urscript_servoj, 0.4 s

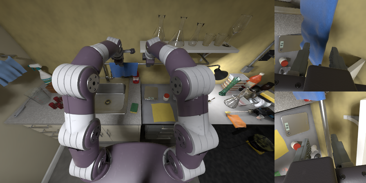R joints -15 19 8 71 -14 43 -68, 621 -78 1335, 64 0 -76, 76 0 64, 44. L joints -10 23 -2 78 -10 41 105, 626 113 1336, 65 0 -76, 76 -1 65, 43. Torso joints 812. Base. Head 0 48. Camera 23 2 1686, 67 0 -74, 0 -100 0
servoj([-0.2578, 0.3338, 0.1408, 1.2373, -0.2418, 0.7577, -1.1919]) # right
rq_move(137) # right
servoj([-0.1819, 0.4082, -0.0397, 1.3606, -0.1744, 0.7230, 1.8352]) # left
rq_move(139) # left
set_torso([0.812])
set_base([0.000, 0.000, 0.0000])
set_head([-0.0022, 0.8381])

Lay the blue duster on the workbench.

servoj([-0.2559, 0.3313, 0.1414, 1.2399, -0.2396, 0.7559, -1.1944]) # right
servoj([-0.1842, 0.4075, -0.0398, 1.3611, -0.1776, 0.7235, 1.8388]) # left
set_base([0.009, 0.056, -0.0001])
